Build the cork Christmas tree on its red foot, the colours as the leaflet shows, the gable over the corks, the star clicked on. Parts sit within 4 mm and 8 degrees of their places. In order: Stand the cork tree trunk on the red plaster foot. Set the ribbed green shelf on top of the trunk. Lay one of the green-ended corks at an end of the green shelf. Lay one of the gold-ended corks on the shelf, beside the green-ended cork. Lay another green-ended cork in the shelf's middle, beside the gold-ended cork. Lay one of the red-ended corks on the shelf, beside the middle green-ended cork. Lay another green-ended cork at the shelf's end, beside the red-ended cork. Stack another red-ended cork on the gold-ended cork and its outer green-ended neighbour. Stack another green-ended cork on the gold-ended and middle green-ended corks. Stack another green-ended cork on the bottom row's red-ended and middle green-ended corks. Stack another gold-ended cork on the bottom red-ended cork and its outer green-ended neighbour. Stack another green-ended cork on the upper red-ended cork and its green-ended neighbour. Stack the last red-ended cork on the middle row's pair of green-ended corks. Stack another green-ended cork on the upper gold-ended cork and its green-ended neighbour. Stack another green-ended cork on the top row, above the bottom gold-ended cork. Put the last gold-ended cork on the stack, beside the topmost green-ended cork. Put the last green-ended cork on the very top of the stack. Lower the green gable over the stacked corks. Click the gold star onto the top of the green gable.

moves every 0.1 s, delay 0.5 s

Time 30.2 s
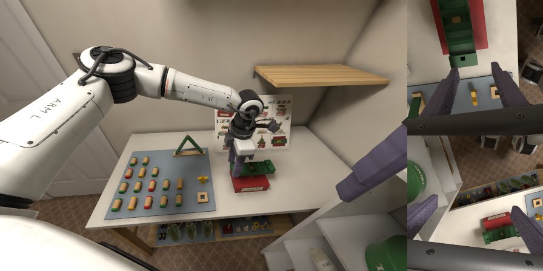C541 R571554269500600500406500535128e624505220 L529613328500600501507501400057e459526322 E520541

L450517483
L452519484
L458520486
L471519490
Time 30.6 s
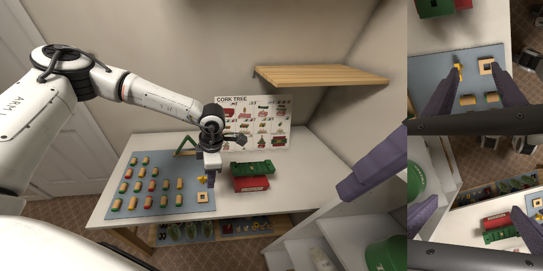C541 R571553269500600500406500535128e624505220 L506619321500600500508500400057e438525323 E520541

L483516494e485516496
L492510497e490515498
Le498506500
hold
